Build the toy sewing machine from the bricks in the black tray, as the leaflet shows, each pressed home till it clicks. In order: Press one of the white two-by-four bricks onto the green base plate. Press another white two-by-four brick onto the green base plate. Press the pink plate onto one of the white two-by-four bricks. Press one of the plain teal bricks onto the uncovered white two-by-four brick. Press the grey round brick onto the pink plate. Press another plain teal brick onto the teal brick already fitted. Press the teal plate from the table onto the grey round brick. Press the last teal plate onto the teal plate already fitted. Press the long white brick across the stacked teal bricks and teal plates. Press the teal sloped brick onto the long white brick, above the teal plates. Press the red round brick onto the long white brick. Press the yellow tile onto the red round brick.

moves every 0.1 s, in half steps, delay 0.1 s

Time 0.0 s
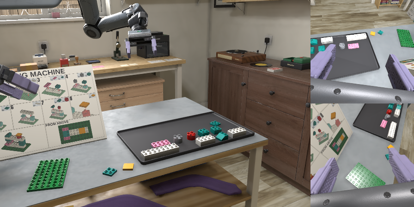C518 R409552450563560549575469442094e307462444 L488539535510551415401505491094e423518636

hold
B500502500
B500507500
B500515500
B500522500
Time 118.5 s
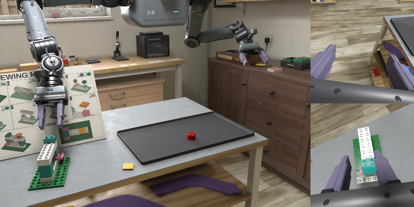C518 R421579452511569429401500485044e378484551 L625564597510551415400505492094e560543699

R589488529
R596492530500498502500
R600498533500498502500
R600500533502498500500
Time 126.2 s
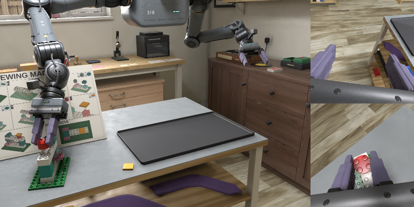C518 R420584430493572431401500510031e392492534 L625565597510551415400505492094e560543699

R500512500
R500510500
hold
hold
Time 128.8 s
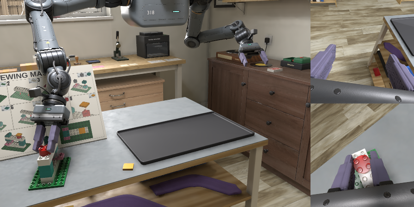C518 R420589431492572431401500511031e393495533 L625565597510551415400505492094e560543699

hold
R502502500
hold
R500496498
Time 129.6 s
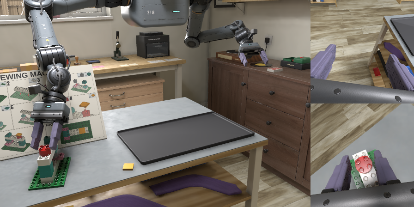C518 R421586431492572431401500511044e393494533 L625564597510551415400505492094e560543699

R511458502500498500500
R523464504
R542472508
R559474511498498500500
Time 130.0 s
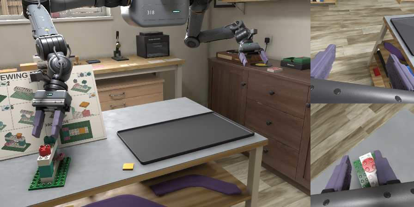C518 R424578432493572431401500510044e390491535 L625565597510551415400505492094e560543699

R572480514
R577486517500498500500
R581496517498498500500e524500475
R581506517498498500500e529506472
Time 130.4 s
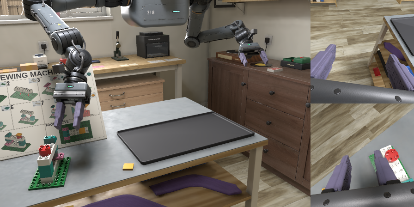C518 R440574435494571430400500509044e392491533 L625565597510551415400505492094e560543699

R581524517
R581544517500498500500
R581556517498496500500
R579560517
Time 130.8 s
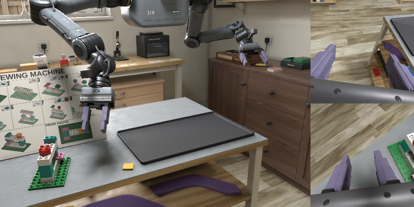C518 R458580439495571429400500507044e400495526 L625564597510551415400505492094e560543699

R573564516498498500500
R566566513
R551564512500498500500
R538558509
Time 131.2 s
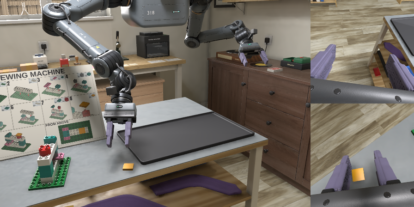C518 R473594442496570429400500506044e412503521 L625565597510551415400505492094e560543699

R524550506
R513540504
R504522501
R502506500
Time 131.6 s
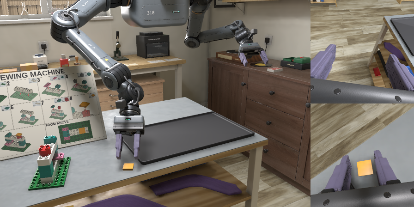C518 R478605444496570429400500505044e420510519 L625564597510551415400505492094e560543699

hold
hold
R498508500500498500500
R498516500
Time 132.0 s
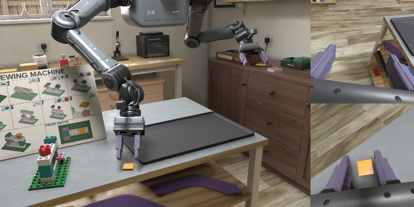C518 R478605443497570429400500505044e420510519 L625565597510551415400505492094e560543699

R498522502
R500524502
R500520500
R502512500
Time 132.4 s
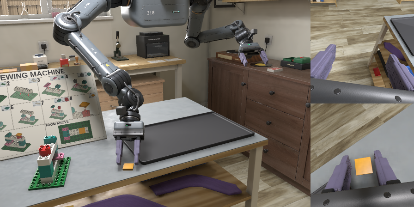C518 R478610444497570429400500504044e422512520 L625565597510551415400505492094e560543699

R500506500
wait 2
R500500498500500500460
R500500498500500500460
R500498500500500500460
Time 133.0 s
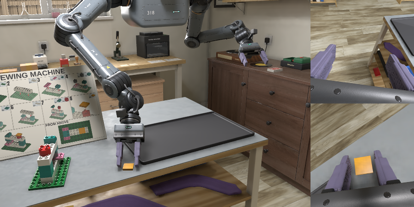C518 R478611443497570429400500504044e422513520 L625565597510551415400505492094e560543699

hold
hold
R500500500500500500467
hold
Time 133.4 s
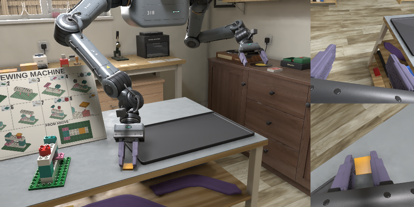C518 R478611444497570429400500504031e422513520 L625565597510551415400505492094e560543699

R500494500
R500486500
R500478500
R498470498e487478496
R487442496500498498500
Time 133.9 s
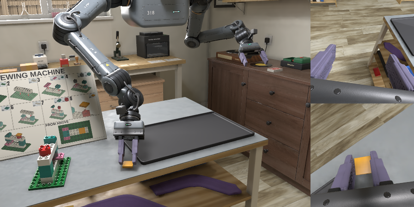C518 R478608444497570429400500504031e421512520 L625565597510551415400505492094e560543699

R472416493500496500500
R449414490500496500500
R432422485500494500500
R417434482500492500500
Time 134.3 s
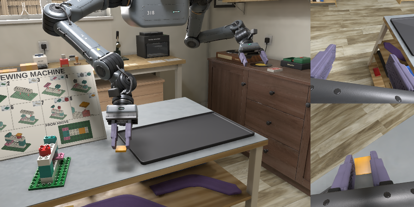C518 R472592442499570428400500502031e411502521 L625564597510551415400505492094e560543699

R410446479500490500500
R406458480500490500500
R406468480500490500500
R406484480500492500500
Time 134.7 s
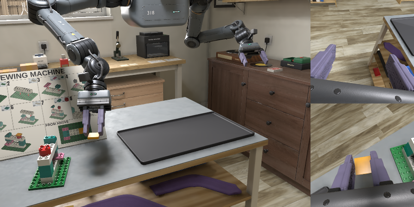C518 R452580438504570428400500495031e396493530 L625565597510551415400505492094e560543699

R408496479500492500500
R415506482500492500500
R423510483498492500500
R440510485498494500500
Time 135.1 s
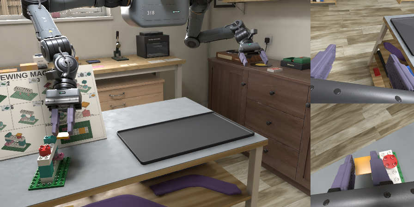C518 R432578433508570429401500489031e389490536 L625565597510551415400505492094e560543699

R455510490500496500500
R470510494
R483508497500498500500
R494510499
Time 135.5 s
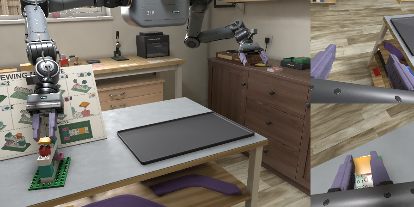C518 R422580431511570429401500485031e388490538 L625565597510551415400505492094e560543699

R498512500
R502510500
R502508500
R500504500
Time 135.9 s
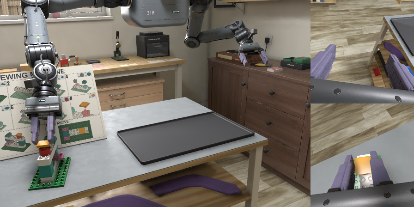C518 R421583431511570429401500485031e388491538 L625565597510551415400505492094e560543699

hold
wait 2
R500500500500502500500
R498502500
R500504500
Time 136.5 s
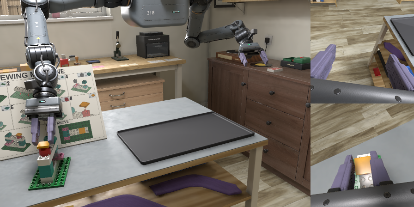C518 R421583431511570429401500485031e388491537 L625565597510551415400505492094e560543699

R500506500
R500506500
R501512504502500500500e506498491
R499518506504500501500
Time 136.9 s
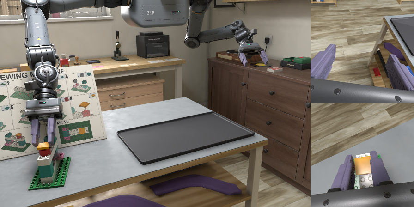C518 R421584431511570429401500485031e389492537 L625565597510551415400505492094e560543699

R500518508
hold
hold
R501506504502500500500
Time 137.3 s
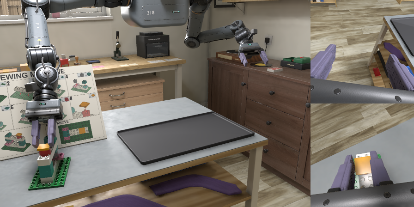C518 R421585431510570429401500486031e389491536 L625565597510551415400505492094e560543699

R500500502500500500513
hold
R500500500
hold
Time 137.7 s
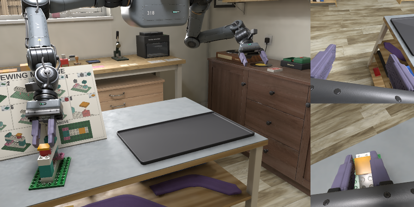C518 R421585431510570429401500486031e389491536 L625565597510551415400505492094e560543699

hold
hold
R500498500
R500492502
R499484504
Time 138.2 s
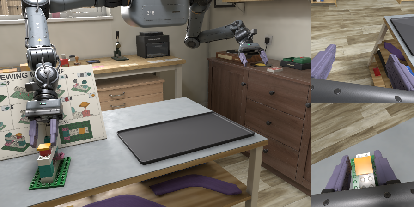C518 R421585431510570429401500486044e389491536 L625564597510551415400505492094e560543699

R498468511
R497454515
R496442519
R498436521
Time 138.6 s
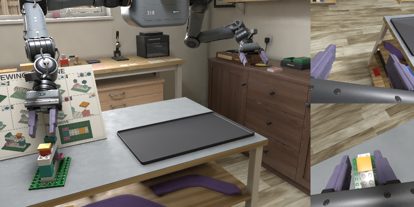C518 R420577434510570429401500486044e386488540 L625565597510551415400505492094e560543699

R498440519
R497450517
R498464513
R499478506
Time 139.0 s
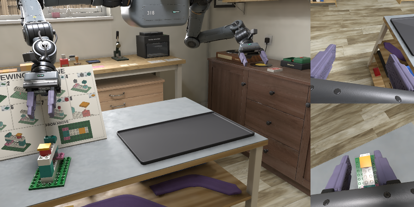C518 R420564438510570429401500486044e380484547 L625565597510551415400505492094e560543699

R500490502
hold
hold
R501512494500500500460
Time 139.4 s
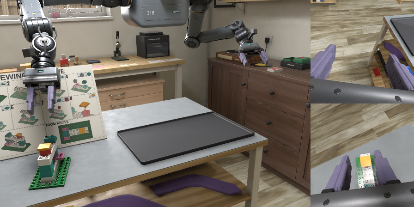C518 R420563438510570429401500486044e379483548 L625565597510551415400505492094e560543699

R502528489502500500460
R503544483506500501460
R504554479508500500460
R504558477508500500473
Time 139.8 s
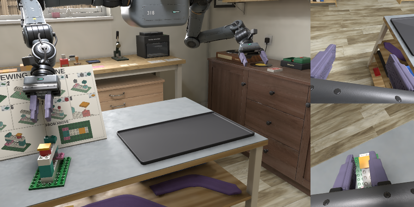C518 R420570435510572431401500486020e382484545 L625565597510551415400505492094e560543699

R504556479508500500500
R503542483506500501500
R502526489502500502500
R499518496
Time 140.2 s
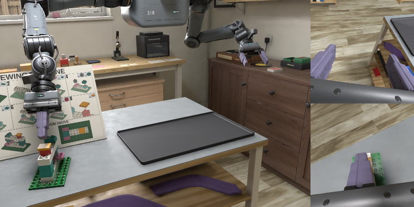C518 R421580431510575435401501485000e388489537 L625564597510551415400505492094e560543699

R498514500
R500510500
R500510500
R498514502
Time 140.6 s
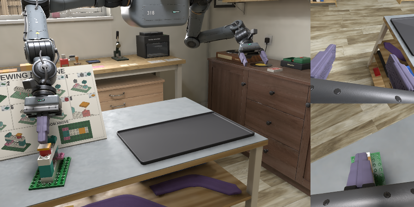C518 R421583431510575435401500485000e390490536 L625565597510551415400505492094e560543699

R499518506
R498522509
R498530513
R496530513504500501500
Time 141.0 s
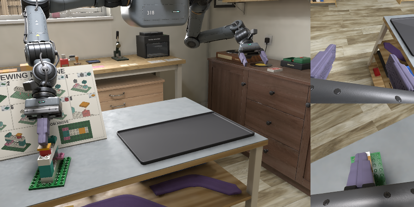C518 R421584431510574434401501486000e389491536 L625565597510551415400505492094e560543699

hold
hold
R499518506
R500504502
R500496500
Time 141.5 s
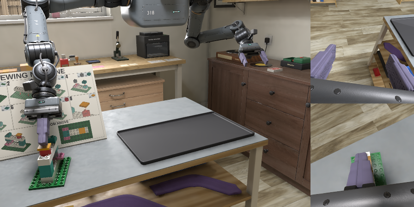C518 R421584431510575434401501486000e389491536 L625565597510551415400505492094e560543699

R500486500502500502540
R500468500500500500540
R500454500500500500540
R500444500500500500540
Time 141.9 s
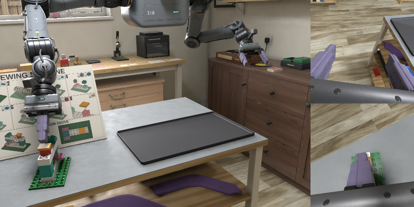C518 R421581431510576435401500486000e389490537 L625564597510551415400505492094e560543699

R500438498500500500540
R500442500
R500450500
R500466500
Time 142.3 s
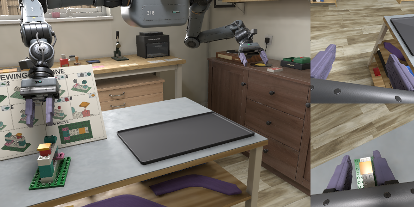C518 R421568431510576435401500486044e386486540 L625564597510551415400505492094e560543699

R502478500
hold
R500498500
hold
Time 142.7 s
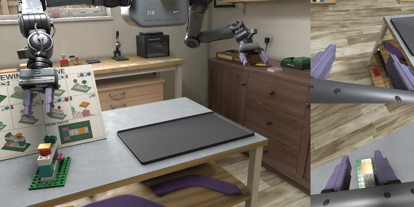C518 R421563431510576435401500486044e385485541 L625564597510551415400505492094e560543699

hold
hold
hold
hold
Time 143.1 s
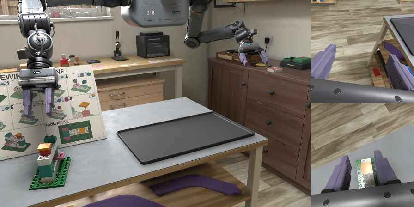C518 R421563431510576435401500486044e385485541 L625564597510551415400505492094e560543699

hold
hold
hold
hold
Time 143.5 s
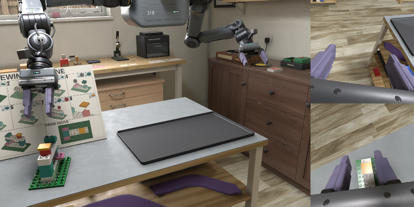C518 R421563431510576435401500486044e385485541 L625564597510551415400505492094e560543699

done
